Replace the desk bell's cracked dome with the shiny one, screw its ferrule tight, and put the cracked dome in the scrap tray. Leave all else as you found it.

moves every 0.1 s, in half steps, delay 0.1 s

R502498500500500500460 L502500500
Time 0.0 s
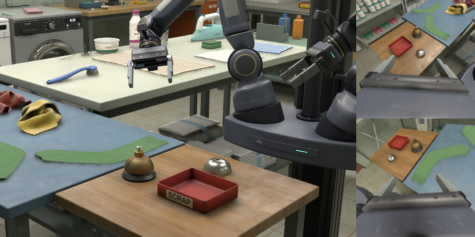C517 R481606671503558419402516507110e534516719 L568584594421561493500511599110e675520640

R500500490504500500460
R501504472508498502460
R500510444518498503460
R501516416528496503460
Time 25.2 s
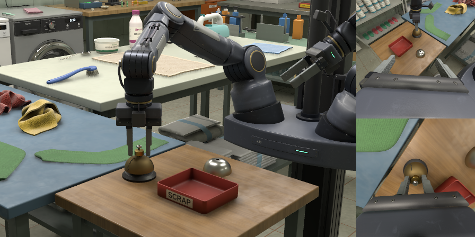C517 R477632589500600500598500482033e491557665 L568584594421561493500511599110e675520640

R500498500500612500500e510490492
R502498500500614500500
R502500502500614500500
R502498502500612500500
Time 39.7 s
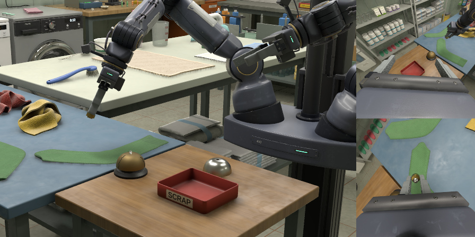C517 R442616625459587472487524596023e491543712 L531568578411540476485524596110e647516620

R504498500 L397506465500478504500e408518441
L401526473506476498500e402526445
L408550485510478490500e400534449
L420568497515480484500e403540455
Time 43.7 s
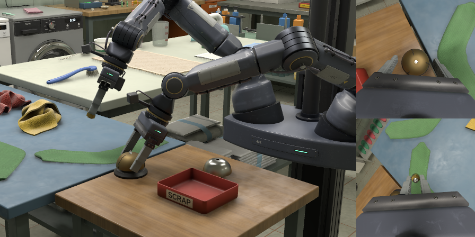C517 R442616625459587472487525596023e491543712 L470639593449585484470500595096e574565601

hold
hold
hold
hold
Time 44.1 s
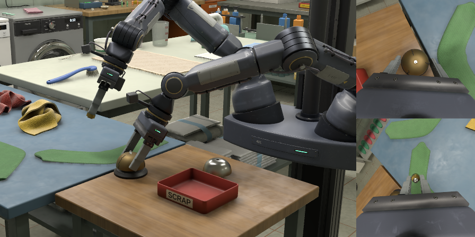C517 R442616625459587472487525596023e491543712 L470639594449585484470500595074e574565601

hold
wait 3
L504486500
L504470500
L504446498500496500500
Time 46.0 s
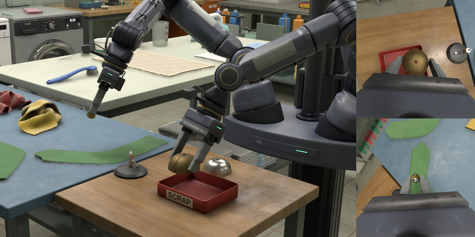C517 R442616625459587472487525596023e491543712 L507630561455585471445500584073e603545589

L529514477500494500500
L514506490
L506502498500498500500
hold
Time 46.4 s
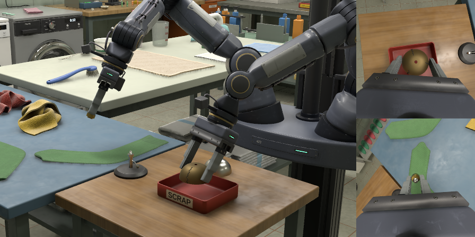C517 R442616625459587472487525596023e491543712 L510632558456585470443499582073e604545588

hold
hold
L502514500
L502532502
L504544502
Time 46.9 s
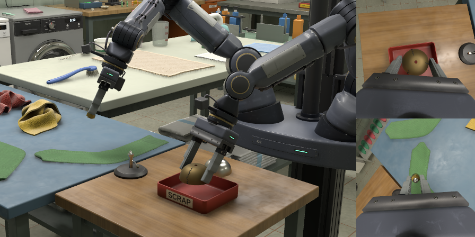C517 R442616625459587472487525596023e491543712 L510635557456585470443500582073e603546588

L502544502
L502532500e482512503
L502520502498500500510
L502506502
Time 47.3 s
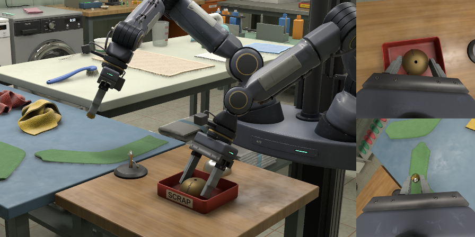C517 R442616625459587472487524596023e491543712 L510643558456585470443500582073e599549589

L504502500500500500500
hold
hold
hold
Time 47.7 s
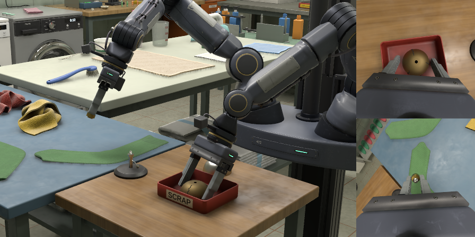C517 R442616625459587472487525596023e491543712 L510644558456585470443500582083e599549588

L502480502
L502458502
L506436506500504500500
L511432516500508498518
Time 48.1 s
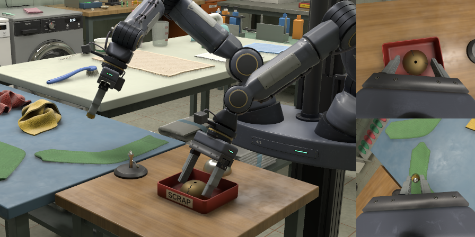C517 R442616625459587472487525596023e491543712 L510638558456585470443500582083e603546589

L523448543500510498500
L534474567502510500500
L543492586502510500500
L549502596500510498500
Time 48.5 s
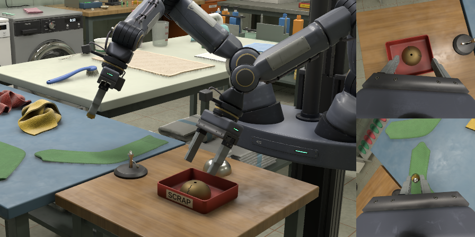C517 R442616625459587472487525596023e491543712 L516629568455585473449500586101e610537593

L551506602500510498500
L551508598502510500500
L547512592502510498500
L541514581500510498500
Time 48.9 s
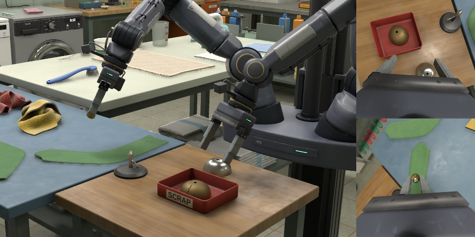C517 R442616625459587472487525596023e491543712 L525630587454585477455500589101e613530600

L532514559
L521510537502504500500
L511506516
L504502504500502500500
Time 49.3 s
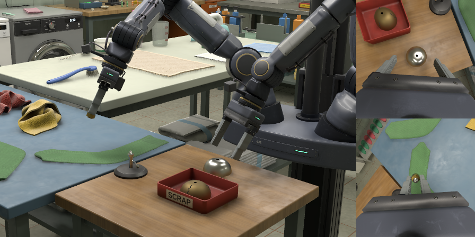C517 R442616625459587472487525596023e491543712 L532633600453586479460500591101e613526607

hold
hold
hold
L494514496500500500495e480506501
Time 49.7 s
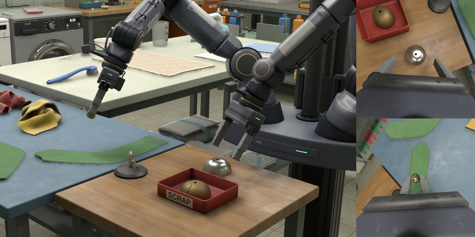C517 R442616625459587472487525596023e491543712 L532634600453586480460500592101e613526607

L486530494e462514501
L480542493e452520498
L480544491e450524498
L484534491e462520499
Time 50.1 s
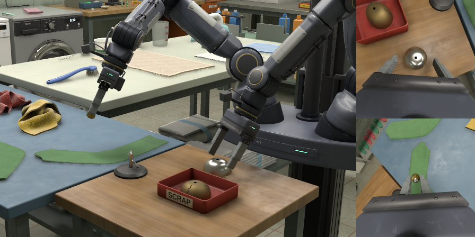C517 R442616625459587472487525596023e491543712 L528641599453586480460500592096e607529607

L490520496e476514497
L498508498e488508498
Le496502500
L502498500
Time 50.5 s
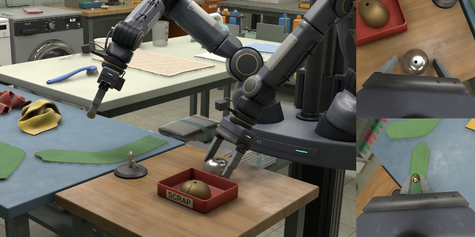C517 R442616625459587472487525596023e491543712 L526645598453586480460500592096e601532607

L502498500500500500465
hold
hold
hold
hold
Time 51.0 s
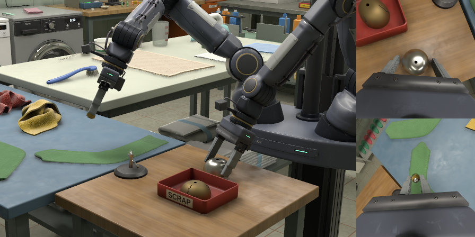C517 R442616625459587472487525596023e491543712 L526645598453586480460500592073e601532607

hold
hold
hold
L500484502
L494466500500502500500
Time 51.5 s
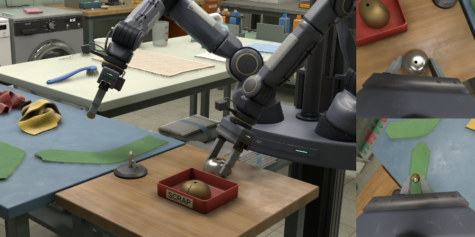C517 R442616625459587472487525596023e491543712 L526644598453586480460500592071e602531607

L484440499500504500500
L472424499500504500500
L448428498500506500500
L428450496500506500500
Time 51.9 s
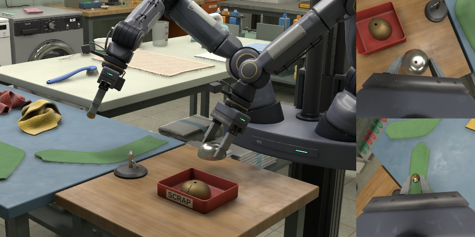C517 R442616625459587472487525596023e491543712 L519630597453586481463500593071e608531602

L412476495500506502500
L402490495500506502500
L400496495500506502500
L402496495500504502500
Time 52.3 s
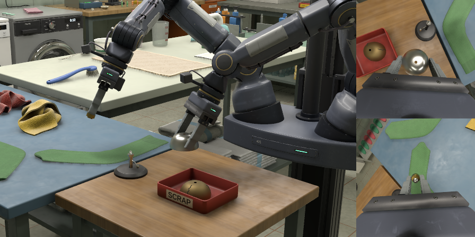C517 R442616625459587472487524596023e491543712 L498627596452586484467500594071e596541599

L412498497500504502500
L422498497
L448498496498502502500
L468498499
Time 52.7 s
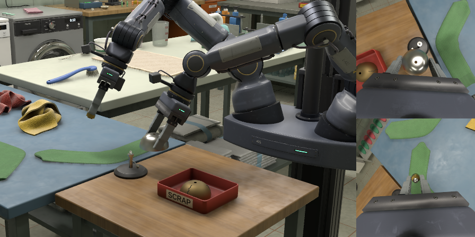C517 R442616625459587472487524596023e491543712 L482627596452586485469500595071e585551600

L488498498500502500500
L498496498
hold
hold
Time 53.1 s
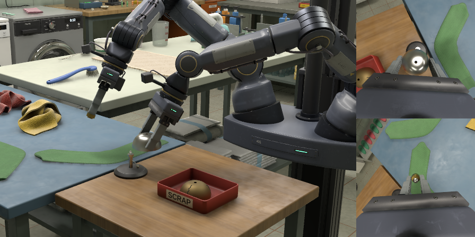C517 R442616625459587472487525596023e491543712 L480627596452586485470500595071e583553600

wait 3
L490498500
L476500495
L462508493
L456514493498500502500
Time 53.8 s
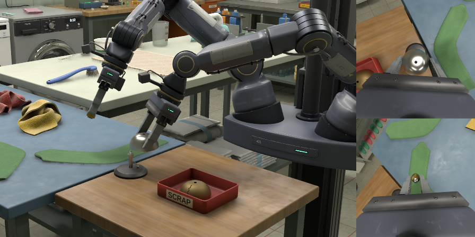C517 R442616625459587472487525596023e491543712 L476627595452586485470500595071e579557601

L466528495
L482538497
L496534498
L502522498
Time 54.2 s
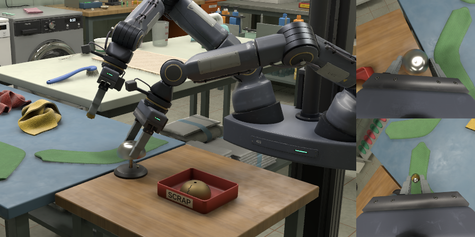C517 R442616625459587472487525596023e491543712 L470634594451586485470500595071e574564602

L504508500
hold
L502498500
L502498500
hold
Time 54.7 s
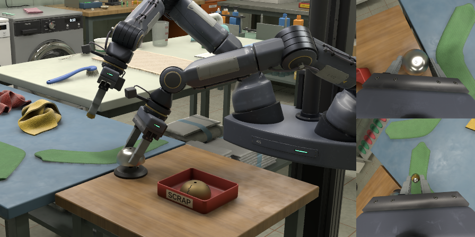C517 R442616625459587472487525596023e491543712 L470637594451586484470500595071e574565602

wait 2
L502502502
L502504502
L504508500
L504508500
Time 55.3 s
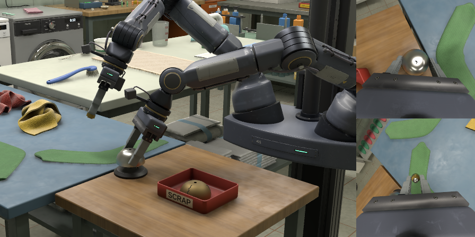C517 R442616625459587472487525596023e491543712 L469637594451586484470500595071e574565602

L504508500
L502506502
L502506500
L502504500
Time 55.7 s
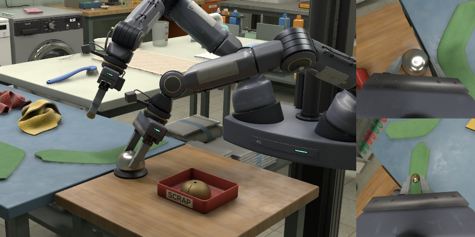C517 R442616625459587472487525596023e491543712 L470640594451586485470500595071e573566602

hold
hold
L502498500
hold
hold
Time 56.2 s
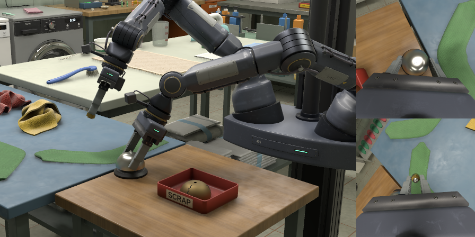C517 R442616625459587472487525596023e491543712 L469640594451586484470500595071e573566602

hold
L502498502500500500519
hold
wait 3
L504498500
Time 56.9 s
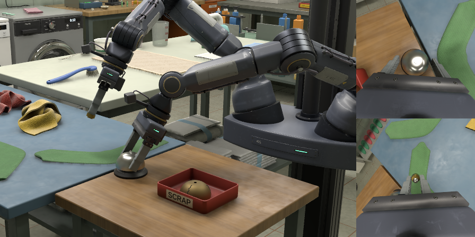C517 R442616625459587472487525596023e491543712 L469640594451586485470500595090e573566602

hold
L510488500
L518476505
R510500492502498498500 L536452509
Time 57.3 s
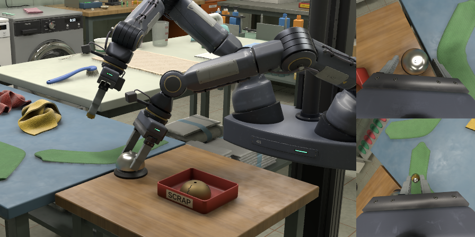C517 R442616625459587472487525596023e491543712 L471638594451586484470500595090e575564601

R521504481506496494500 L556432514
R539508461512490486500 L578432511502498498500
R558512444519486481500 L598450507502494498500
R568516432521484479500 L608466502502492496500
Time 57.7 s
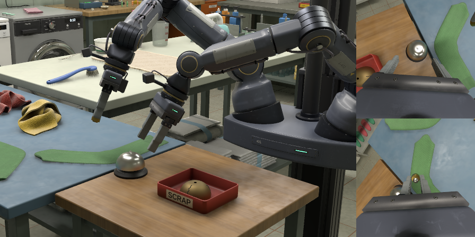C517 R449618617470593478482518597023e487547704 L486625596452586484468500595090e588548599

R572518428521482477500 L610472502502492496500
R570520430523482477500e481552403 L612476502502492496500
R570524432523484477500 L612476502500492496500
R562526442519486481500 L606478500500492496500
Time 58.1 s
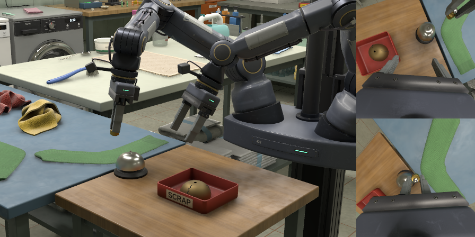C517 R462622604486598489473507596023e484554690 L506620596454587482463500593090e601538598

R548526456515486484500 L598478501502494496500
R531522471510490486500 L574484503502496496500
R521518483508494490500 L550488502
R510510492504496496500 L526494501500498498500
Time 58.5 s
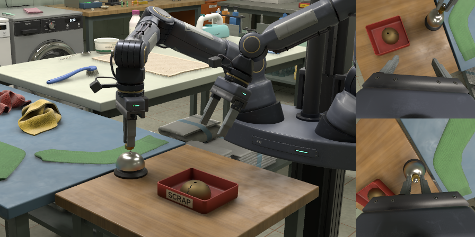C517 R471628594499600499465501594023e484563672 L525616596457588481460500591090e619528600

R506504498502498498500
hold
hold
hold
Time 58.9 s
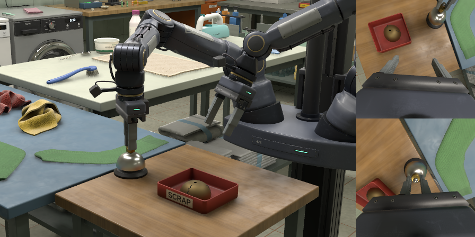C517 R471629594500600500465500593023e484564671 L526616596458588481459500591090e620528601

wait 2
R502502500
R502506500
R502510500
R502514500
R502516500 L502500500
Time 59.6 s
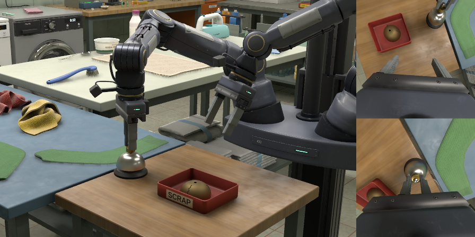C517 R471629594500600500465500594023e484564671 L526616596457588481459500591090e620528601

R502518500
R502520500
R502522500
hold
hold
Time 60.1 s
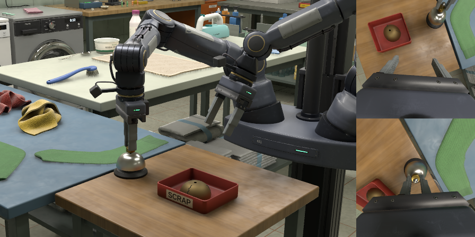C517 R471630594500600500465500594023e484564671 L526616596457588481459500591090e620528600

hold
R502514502500508500500
R502512502500524500500
R502508500500546500500
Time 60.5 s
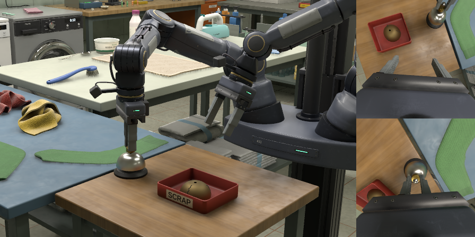C517 R471630594500600500472500596023e484564671 L526616596458588481459500591090e620528600

R502506500500566500500
R502506500500582500500
R502506500500592500500
R502506500500596500500
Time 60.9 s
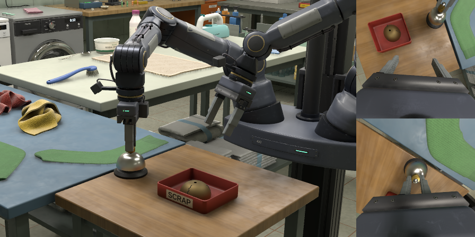C517 R471630594500600500527500596023e486561670 L526616596458588481459500591090e620528601

R502506500500598500500
R502506500500598500500
R502506500500598500500
R502506500500600500500
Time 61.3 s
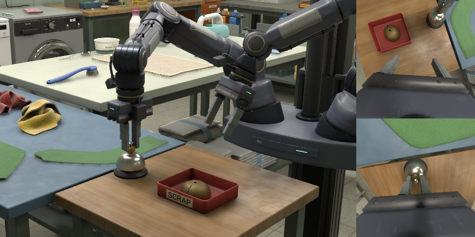C517 R471630594500600500583500555023e489557669 L526616596458588481459500591090e620528601

R502506500498602500500
R502506500498598500500
R502504500500598500500
R502506500500600500500
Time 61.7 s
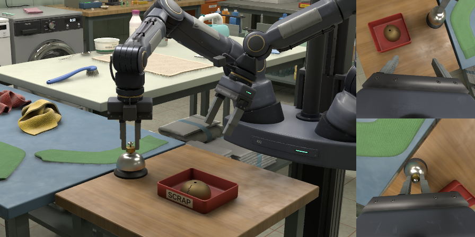C517 R471630594500600500599500486023e491554668 L526616596458588481459500591090e620528601

R502506500500598500500
R502506500500602500500
R502504500500600500500
R502504500500598500500
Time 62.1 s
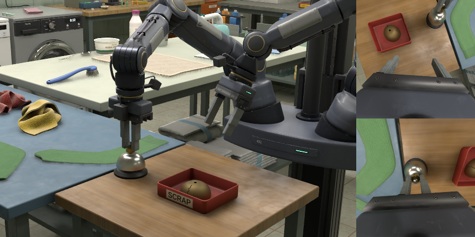C517 R471630594500600500572500430023e494552666 L526616596458588481459500591090e620528601

R502506500500598500500
R502506500500600500500
R502504500500600500500
R502504500500600500500
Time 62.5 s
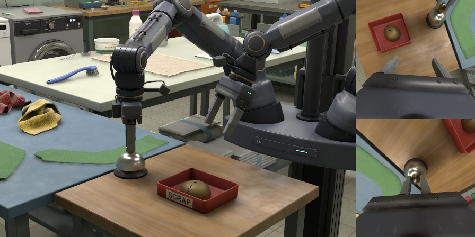C517 R471630594500600500500500400023e498548664 L526616596458588481459500591090e620528601

R502504502498600500500
R502504502500598500500
R502504502500600500500
R502506502500598500500
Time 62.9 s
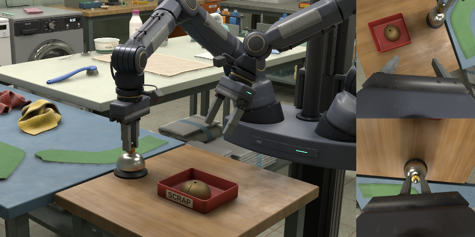C517 R471630594500600500440500420023e501546662 L526616596458588481459500591090e620528601

R502506500500598500500
R502506502500600500500
R502506502500586500500
R502506502500550500500
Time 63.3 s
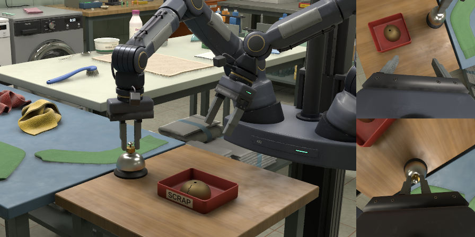C517 R471630594500600499401500484023e506544659 L526616596458588481459500591090e620528601

hold
hold
R502500502
R502500502502502500510
hold
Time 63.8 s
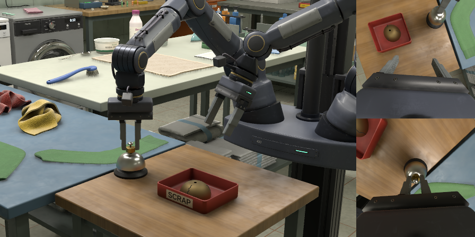C517 R471630594500600499400500492023e506544659 L526616596458588481459500591090e620528601

hold
hold
hold
hold
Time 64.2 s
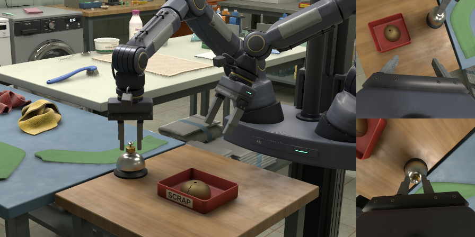C517 R471630594500600500400500492033e506544659 L526616596458588481459500591090e620528601

R500498500500492500500
R500498500500454500500
R502500502500412500500
R502500502500392500500
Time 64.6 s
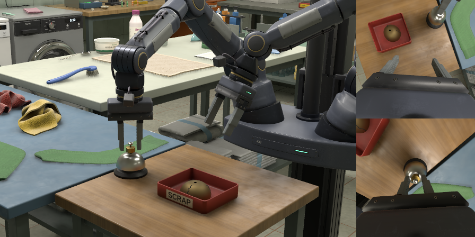C517 R471630594500600500405500470033e505544660 L526616596458588481459500591090e620528601

R502500502500388500500
R502500502500386500500
R502500500500386500500e476516513
R502500500500388500500
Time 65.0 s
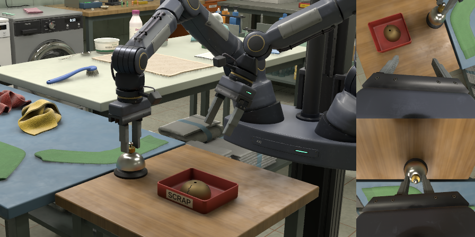C517 R471631594500600500449500414033e502546661 L526616596458588481459500591090e620528601

R500500502500388500500
R502500502500388500500
R502500500500386500500
R502500500500388500500
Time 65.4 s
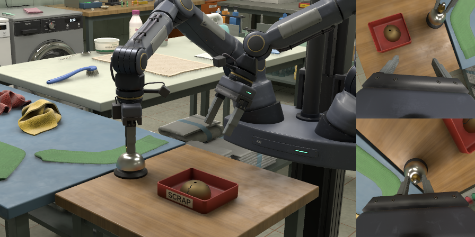C517 R471631594500600500537500407033e497549664 L526616596458588481459500591090e620528601

R502500500500388500500
R502500502500390500500e480520507
R502500502500388500500
R500500502500388500500
